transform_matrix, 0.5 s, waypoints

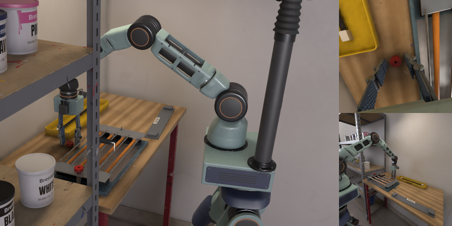R 616 -110 13, -1 0 -100, -99 13 1, 48. Base. Camera 124 1335 795, 7 -92 -39, -99 -11 7
matrix: -0.127 -0.992 -0.006 0.616 -0.992 0.127 0.000 -0.110 0.001 0.006 -1.000 0.013; gripper: 0.048
base: 0.000 0.000 0.000

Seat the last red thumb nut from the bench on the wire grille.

matrix: -0.128 -0.992 -0.006 0.616 -0.992 0.128 0.000 -0.110 0.000 0.006 -1.000 0.013; gripper: 0.000
base: 0.000 -0.001 0.000
